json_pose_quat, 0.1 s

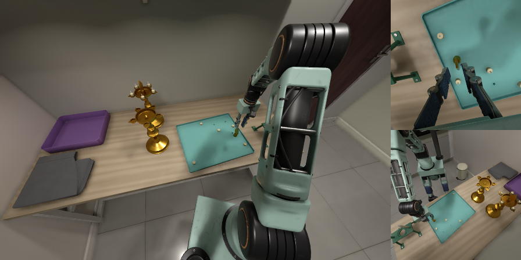R 561 -7 901, 0 0 -100, -43 90 0, 30. Base. Camera -6 150 1504, 61 13 -78, 21 -98 0
{"arm": {"position": [0.561, -0.007, 0.901], "rotation": [0.001, -0.222, 0.975, -0.001], "gripper": 0.030}, "base": [0.000, 0.000, 0.000]}

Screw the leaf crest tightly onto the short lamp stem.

{"arm": {"position": [0.561, -0.006, 0.900], "rotation": [0.001, -0.221, 0.975, -0.003]}}
